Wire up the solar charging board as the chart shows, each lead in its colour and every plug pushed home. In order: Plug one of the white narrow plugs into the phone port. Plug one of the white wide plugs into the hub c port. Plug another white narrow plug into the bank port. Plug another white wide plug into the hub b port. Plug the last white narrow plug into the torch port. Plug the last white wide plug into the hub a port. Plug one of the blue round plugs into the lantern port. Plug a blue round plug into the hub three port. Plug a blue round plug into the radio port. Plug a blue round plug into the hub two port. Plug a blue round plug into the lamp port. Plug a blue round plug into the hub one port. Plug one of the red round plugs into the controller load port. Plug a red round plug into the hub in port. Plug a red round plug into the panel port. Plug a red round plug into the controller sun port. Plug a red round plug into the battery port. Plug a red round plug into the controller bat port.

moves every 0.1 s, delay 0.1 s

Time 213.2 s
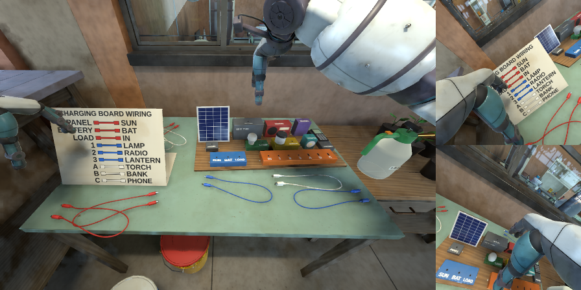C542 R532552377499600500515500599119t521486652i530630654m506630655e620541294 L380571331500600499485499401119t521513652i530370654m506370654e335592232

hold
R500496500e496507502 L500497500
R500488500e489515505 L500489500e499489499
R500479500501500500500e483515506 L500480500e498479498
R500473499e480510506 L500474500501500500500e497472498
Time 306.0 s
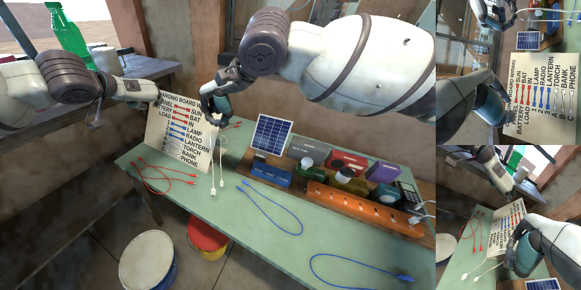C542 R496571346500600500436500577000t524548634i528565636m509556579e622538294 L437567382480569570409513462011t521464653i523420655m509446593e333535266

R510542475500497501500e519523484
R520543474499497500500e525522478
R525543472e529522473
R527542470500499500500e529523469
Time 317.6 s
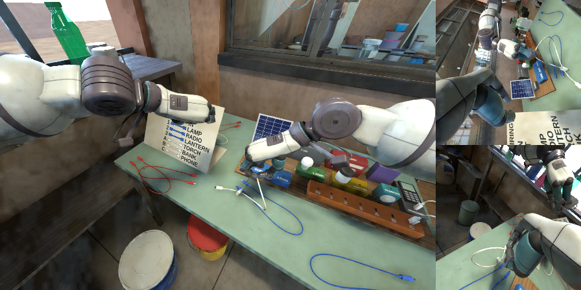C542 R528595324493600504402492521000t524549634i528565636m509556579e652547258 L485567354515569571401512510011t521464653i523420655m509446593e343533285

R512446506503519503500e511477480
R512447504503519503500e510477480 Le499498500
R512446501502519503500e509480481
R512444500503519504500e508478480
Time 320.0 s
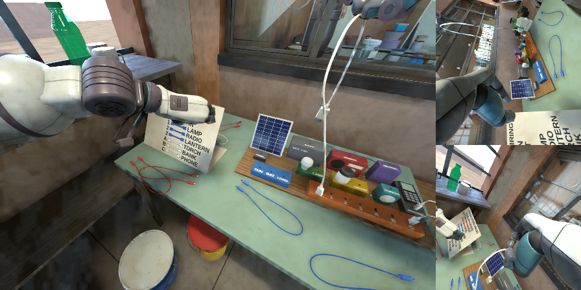C542 R549502318494595529481470594000t524549634i528565636m509556579e655506238 L485567354515569571401512510011t521464653i523420655m509446593e343533285

B500499494
B500500480
B500500467
B500500464
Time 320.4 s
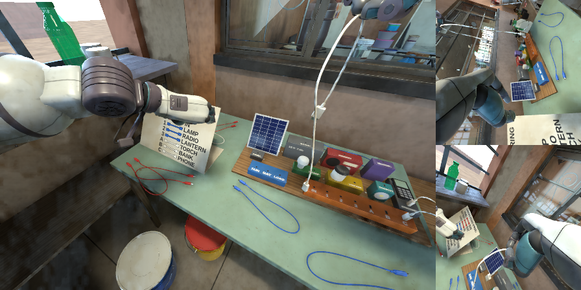C542 R549502318494595529481470594000t524549634i528565636m509556579e655506240 L485567354515568571401512510011t521464653i523420655m509446593e342533283

B500500476
B500500490
B500500498
B500500498
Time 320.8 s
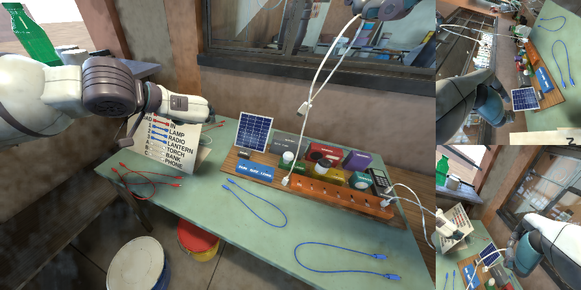C542 R549502318494595529481470593000t524549634i528565636m509556579e655506238 L485567354515569571401511509011t521464653i523420655m509446593e343532285

B500500496
B500500493
B500500491
B500500489
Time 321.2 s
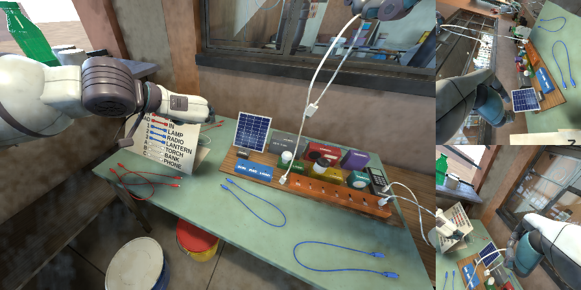C542 R549502318494595529481470594000t524549634i528565636m509556579e655506239 L485567354515569571401512510011t521464653i523420655m509446593e343533284

B500500488
B500500487
B500500486
B500500484
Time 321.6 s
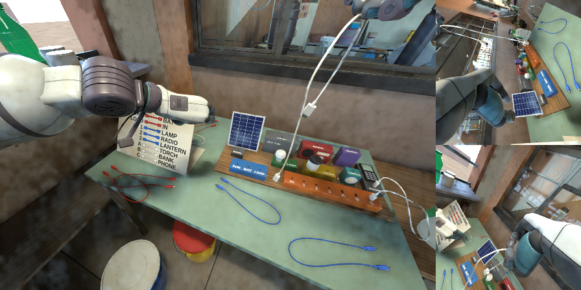C542 R549502318494595529481470594000t524549634i528565636m509556579e655506239 L485567354515569571401512510011t521464653i523420655m509446593e343533284

B500500483
B500500482
B500500482
B500500482
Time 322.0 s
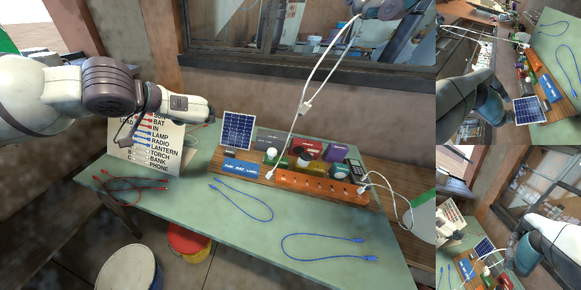C542 R549502318494595529481470594000t524549634i528565636m509556579e655506239 L485567354515569571401512510011t521464653i523420655m509446593e343533284

B500500482
B500500481
B500501481
B500501482
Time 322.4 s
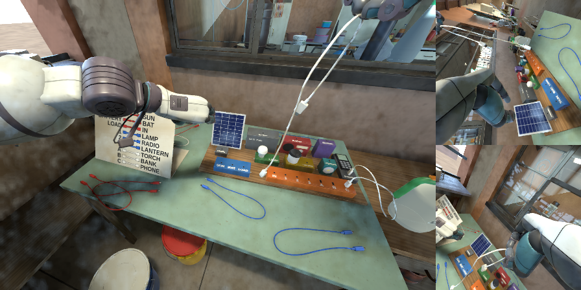C542 R549502318494595529481470594000t524549634i528565636m509556579e655506239 L485567354515569571401512510011t521464653i523420655m509446593e343533284

R500499500 B500500482
B500500483
B500500483
B500500485
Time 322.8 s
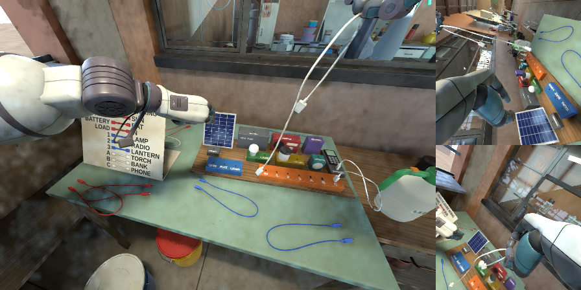C542 R549502318494595529481470594000t524549634i528565636m509556579e655506239 L485567354515569571401512510011t521464653i523420655m509446593e343533284

B500500486
B500500487
B500500488
B500500489
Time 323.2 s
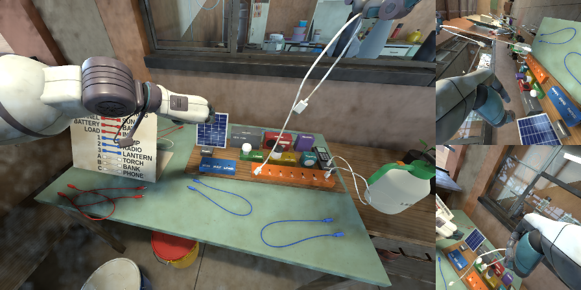C542 R549502318494595529481470594000t524549634i528565636m509556579e655506239 L485567354515569571401512510011t521464653i523420655m509446593e343533284

B500500491
B500500493
B500500495
B500500497
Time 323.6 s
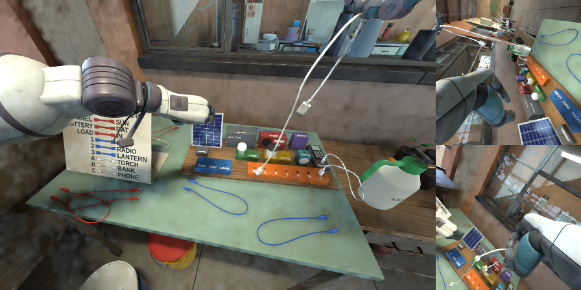C542 R549502318494595529481470594000t524549634i528565636m509556579e655506238 L485567354515569571401512510011t521464653i523420655m509446593e343533285

hold
hold
B500500499
B500500498
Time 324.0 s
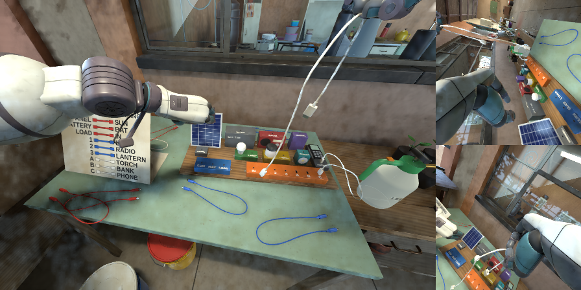C542 R549502318494595529481470594000t524549634i528565636m509556579e655506238 L485567354515569571401512510011t521464653i523420655m509446593e343533285

B500500497
B500500497
B500500497
B500500497
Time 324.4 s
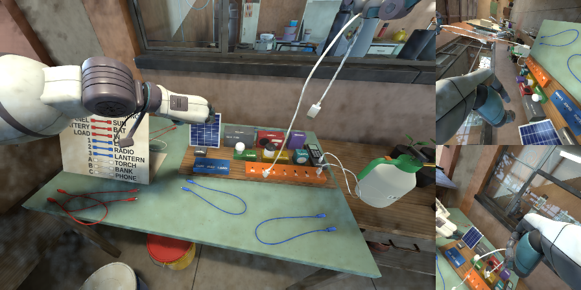C542 R549502318494595529481470594000t524549634i528565636m509556579e655506238 L485567354515569571401512510011t521464653i523420655m509446593e343533285

B500500496
B500500495
B500500494
B500500494
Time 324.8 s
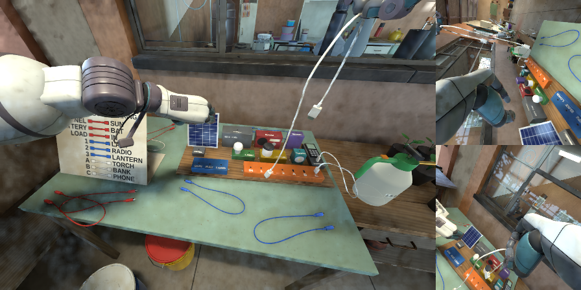C542 R549502318494595529481470594000t524549634i528565636m509556579e655506238 L485567354515569571401512510011t521464653i523420655m509446593e343533285

B500500493
B500500493
B500500492
B500500492
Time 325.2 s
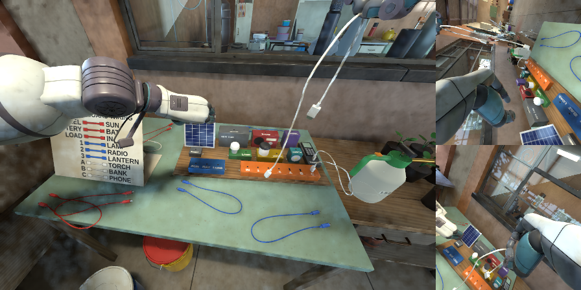C542 R549502318494595529481470594000t524549634i528565636m509556579e655506238 L485567354515569571401512510011t521464653i523420655m509446593e343533285

B500500492
B500500492
B500500491
B500500491
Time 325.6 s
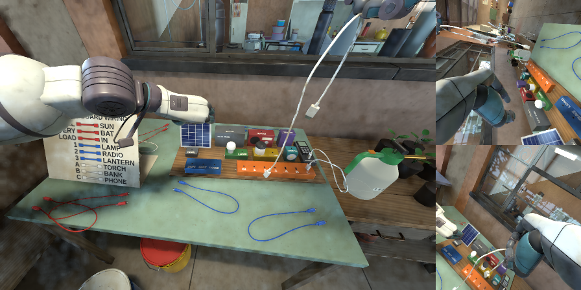C542 R549502318494595529481470594000t524549634i528565636m509556579e655506239 L485567354515569571401512510011t521464653i523420655m509446593e343533284

B500500491
B500500491
B500500490
B500500490
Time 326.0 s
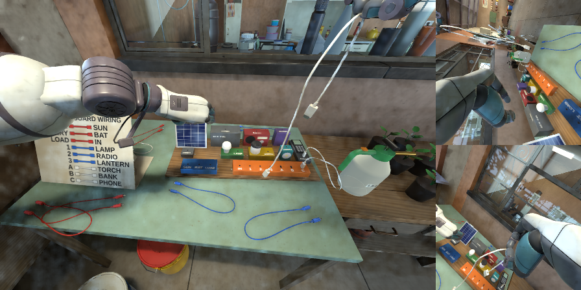C542 R549502318494595529481470594000t524549634i528565636m509556579e655506239 L485567354515569571401512510011t521464653i523420655m509446593e343533284

B500500490
B500500491
B500500491
B500500491
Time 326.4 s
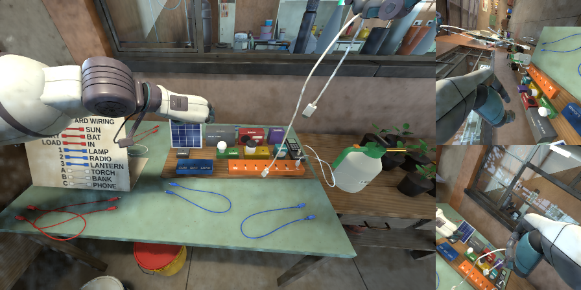C542 R549502318494595529481470594000t524549634i528565636m509556579e655506238 L485567354515569571401512510011t521464653i523420655m509446593e343533285

B500500491
B501500491
B501500491
B500500491
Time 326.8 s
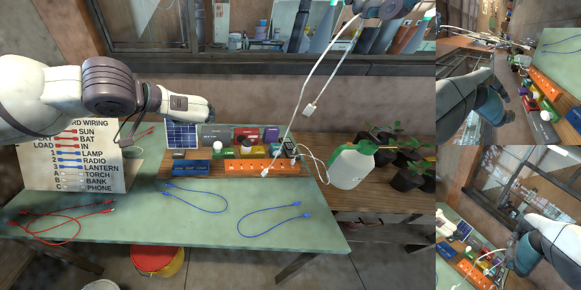C542 R549502318494595529481470594000t524549634i528565636m509556579e655506239 L485567354515568571401512510011t521464653i523420655m509446593e343533284

B500500492
B500500492
B500500493
B500500493
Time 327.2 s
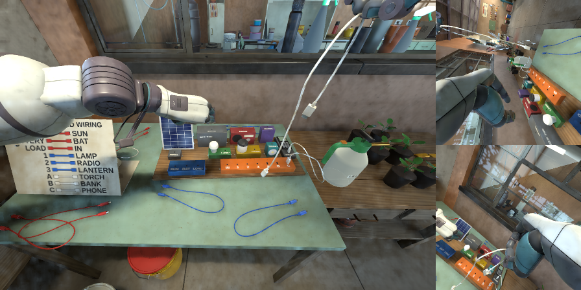C542 R549502318494595529481470594000t524549634i528565636m509556579e655506239 L485567354515569571401512510011t521464653i523420655m509446593e343533285

B500500494
B500501494
B500501494
B500500495
